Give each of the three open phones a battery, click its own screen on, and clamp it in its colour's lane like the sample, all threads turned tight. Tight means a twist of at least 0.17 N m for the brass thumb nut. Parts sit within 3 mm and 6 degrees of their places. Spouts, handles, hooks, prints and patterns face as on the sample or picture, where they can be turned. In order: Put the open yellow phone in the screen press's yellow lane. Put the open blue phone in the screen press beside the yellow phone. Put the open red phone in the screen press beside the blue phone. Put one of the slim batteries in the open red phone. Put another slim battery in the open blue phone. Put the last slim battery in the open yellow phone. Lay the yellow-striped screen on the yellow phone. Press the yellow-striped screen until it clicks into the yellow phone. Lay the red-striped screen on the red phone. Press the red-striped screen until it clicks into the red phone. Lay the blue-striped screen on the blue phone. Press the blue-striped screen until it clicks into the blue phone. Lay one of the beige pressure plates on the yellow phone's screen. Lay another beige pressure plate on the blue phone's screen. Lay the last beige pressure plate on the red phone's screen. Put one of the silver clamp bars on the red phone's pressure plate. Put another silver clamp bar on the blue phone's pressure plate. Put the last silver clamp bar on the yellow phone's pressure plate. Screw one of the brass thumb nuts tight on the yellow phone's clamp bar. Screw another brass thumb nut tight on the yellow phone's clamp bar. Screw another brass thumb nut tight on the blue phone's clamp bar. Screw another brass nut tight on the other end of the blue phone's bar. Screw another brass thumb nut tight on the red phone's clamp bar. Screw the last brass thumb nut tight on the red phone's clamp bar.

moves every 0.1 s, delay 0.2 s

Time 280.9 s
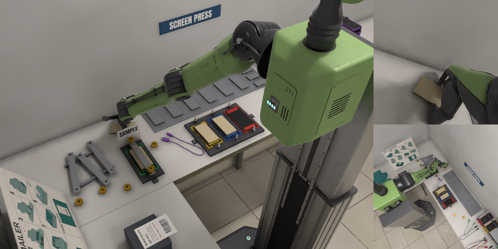C545 R429786529493600498480501598031t515515610i515579610m506544567r490541559e492693485

R502497499e501495499
R501493500t500502499i500497499m500501500r500501499e500491499
R501491500e499491500
Re500496500
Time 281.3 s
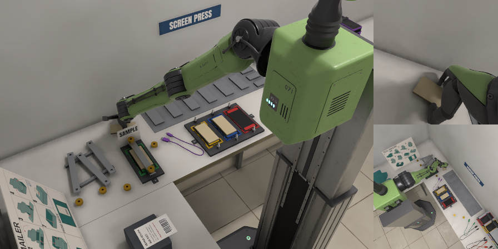C545 R429786529494600498480501598030t515516610i515578611m506544566r490542559e492692485

Rt501501499i500499499
hold
hold
Rt501503498i501497498
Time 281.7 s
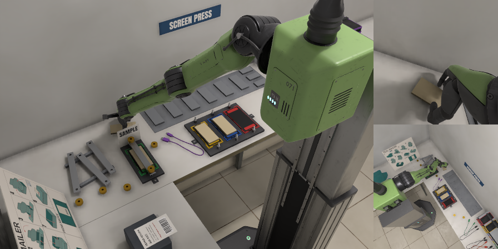C545 R430784528494600498480501598027t515518609i516576609m506545566r490542558e492689485

hold
Rt501504498i501496498
Rt500503499
Rt500501500i500497501m500499509r500498508
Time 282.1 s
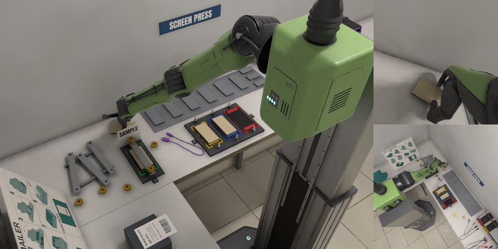C545 R430784529494600498480501598024t516520607i517573608m506545566r490542558e492689485

Rt500501500i500496501
Rt500503500i500496501
Rt501504500i501495500
Ri501495500r500500501
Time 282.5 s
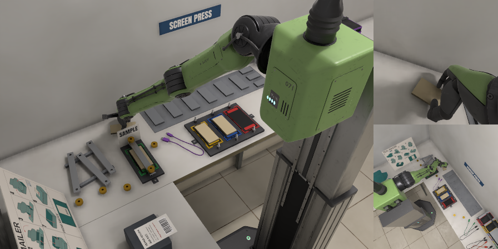C545 R430784529494600498480501598018t517523606i517569608m506543573r490540565e492689485

Rt501503500i501495500
Rt500503500i500495500
Rt500503500i500495500
Rt500503500i500495500
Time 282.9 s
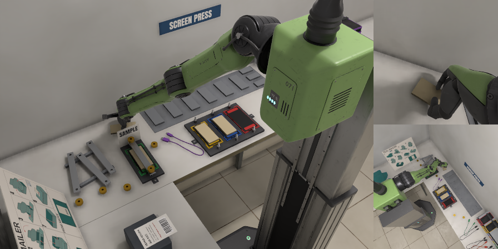C545 R430784529494600498480501598011t518527606i518563608m506543574r490540566e492689485

Rt500503500i501495500
Rt500504500i501495500
Rt500504500i501495500
Rt500504500i500495500
